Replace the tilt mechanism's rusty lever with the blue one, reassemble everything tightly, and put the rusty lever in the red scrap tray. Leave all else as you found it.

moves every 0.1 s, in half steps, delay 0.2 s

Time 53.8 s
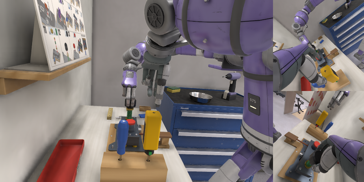C515 R498561430500600500509500400044t516517624i524576625m506576625r490542556e549497500 L515532360500600500506500400066t515494624i524413625m506413625r490460566e563489282

R500498500499424498500t499506499i500496499m500496499e453502447
R499498498501464497500t500499500i500501500m500501500r500499500
R500498500502494499500r500499500
R500500500501512502500t500499500i500502500m500502500
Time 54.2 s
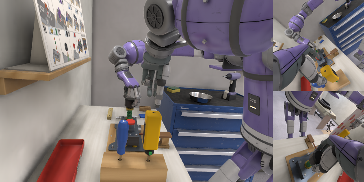C515 R498561430500600499566499425045t515516624i524576625m506577625r490543556e537500488 L515532360500600500506500400066t515494624i524413625m506413625r490460566e563489282

R498500501500550500500t500498500i500502500m500502500
R498500501500588500500i500503500m500503500
R498498501500608500500m500502500e569486570
R500498500500612500500t500499500m500501500r500500502
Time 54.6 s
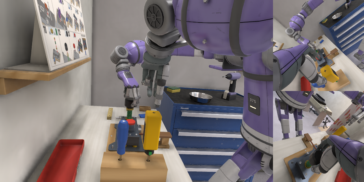C515 R498561430500600500547500412050t515514624i525579625m506579625r490542556e539500490 L515532359500600500506500400066t515494624i524413625m506413625r490460566e563489282

R500500500500604500500r500499505
R502500499498590501500r500499505
R502500499498576501500i499500500r500499505
R502498499497544499500r500499504
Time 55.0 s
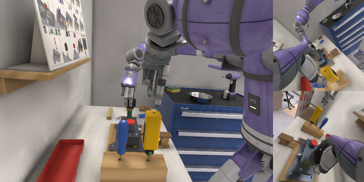C515 R497561430500600501474501404053t515513624i524580625m506581625r490541559e552497502 L515532360500600500506500400066t515494624i524413625m506413625r490460566e563489282

Rr500500504
R497500499500504500500r500500503
Rt500501500
R500500500
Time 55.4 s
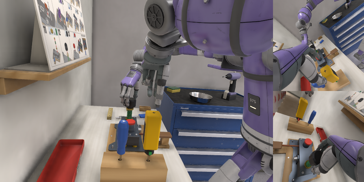C515 R498561430500600500449500414053t515513624i524580625m506581625r490540565e556496505 L515532360500600500506500400066t515494624i524413625m506413625r490460566e563489282

R501500502500506500500
R501502502500534500500e509492506
R503502501500560500500
R502500499500576500500
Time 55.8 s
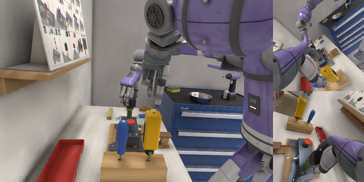C515 R497561430500600500445500417053t515513624i524580625m506581625r490540566e557496505 L515532360500600500506500400066t515494624i524413625m506413625r490460566e563489282

R502500499500584500500
R497498499500590500500
R497498499500600500500
R497500499501608502500
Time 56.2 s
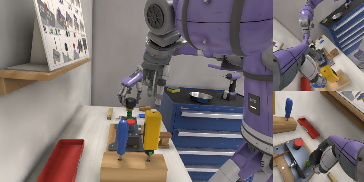C515 R498561430501600500409501458052t515513624i523580625m506581625r490540566e557496505 L515532360500600500506500400066t515494624i524413625m506413625r490460566e563489282

R500500500501614502500e419512431
R500500500500614500500
R500500500502614499500
R502500499502614499500i500499500m500499500e432498410
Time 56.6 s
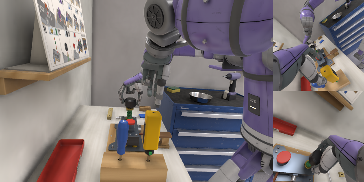C515 R498561430500600499406500533052t515513624i523580625m506581625r490540566e544499496 L515532360500600500506500400066t515494624i524413625m506413625r490460566e563489282

R502500499502584499500i500495500m500495500e451476429
R500498500502542499500
R501502502502510499500i500495500m500495500e491484487
R501500502502492499500t500506500i500498500m500498500
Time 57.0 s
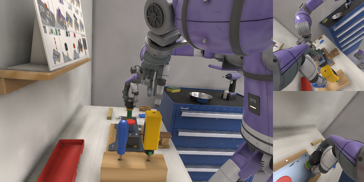C515 R498561430499600499448500585050t515513624i523578625m506578625r490540566e531499480 L515532359500600500506500400066t515494624i524413625m506413625r490460566e563489282

R500500500502458499500t501515498i499495499m500495498r500500497e514480525
R500502500499418498500t501522496i499491498m500492497
R500500500499394498500t501521496i499490498m500491497r500500497
R500500500500386500500t501522496i499488499m500489498r500500497
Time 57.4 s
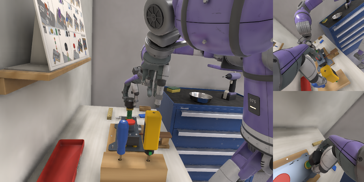C515 R498561430500600500433500575046t515516624i523576625m506576625r490540564e531496481 L515532359500600500506500400066t515494624i524413625m506413625r490460566e563489282

R500500500500384500500i499488498r500500497
R500500500498386501500r500500497e584496574
R500500500498396501500r500500497
R501500502499402498500
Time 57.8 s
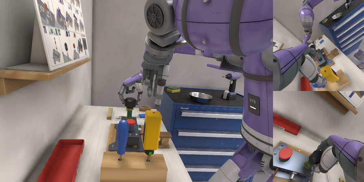C515 R498561430500600501400500503045t516516624i524576625m506576625r490540561e545495497 L515532360500600500506500400066t515494624i524413625m506413625r490460566e563489282

R501500502499410498500r500501498
R501500502497418499500
R501500502497424499500e499486498
R500500500499428498500t500521496r500501499
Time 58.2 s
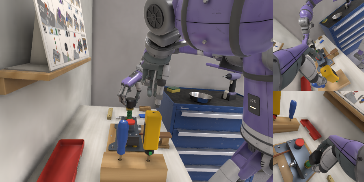C515 R498561430500600501421500438044t516517624i524576625m506576625r490541558e556494505 L515532360500600500506500400066t515494624i524413625m506413625r490460566e563489282

R498500501502426499500e480508487
R498500501500424500500e475528483
R500500500499418498500r499501499e469536477
R500500500499406498500
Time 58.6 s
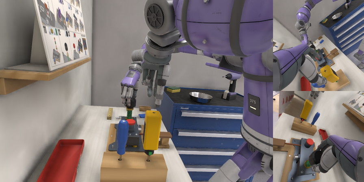C515 R498561430499600501464501407045t515517624i524576625m506576625r490542557e555493504 L515532359500600500506500400066t515494624i524413625m506413625r490460566e563489282

R500500500501394497500
R500500500502386499500
R500500500500394500500t500515498i499491499m500492498e433504429
R500500500499434498500t500504500i500498500m500498500
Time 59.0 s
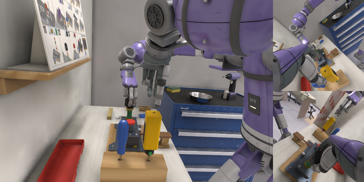C515 R498561430500600500533500406044t515517624i524576625m506576625r489543556e545499497 L515532360500600500506500400066t515494624i524413625m506413625r490460566e563489282

R500500500502472499500t500499500i500501500m500501500
R500500500502498499500t500499500i500502500m500502500
R500500500502520499500t500499500i500502500m500502500
R500500500500558500500t500498500i500502500m500502500
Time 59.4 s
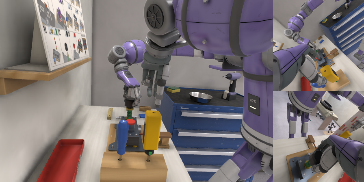C515 R498560430500600500568500426048t515515625i524578625m506577626r489543556e536500487 L515532360500600500506500400066t515494624i524413625m506413625r490460566e563489282

R501500502501594502500t500498500m500502500
R501500502500612500500e572486570
R500498500498612501500m500501500r500499502
R500498500498598501500r500499505
